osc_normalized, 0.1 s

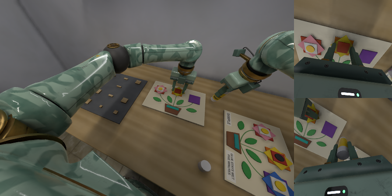R 623 -77 110, 22 15 -96, 76 -65 7, 29. L 637 101 27, 0 0 -100, 15 -99 0, 44. Base. Head 32 49. Camera 205 41 413, 56 35 -75, 52 -85 0

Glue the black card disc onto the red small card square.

[0.000, 0.000, 0.000, 0.000, 0.000, 0.000, 0.66, 0.001, 0.003, 0.023, 0.000, 0.000, 0.000, 0.20, 0.000, 0.000, 0.000, 0.000, 0.000]
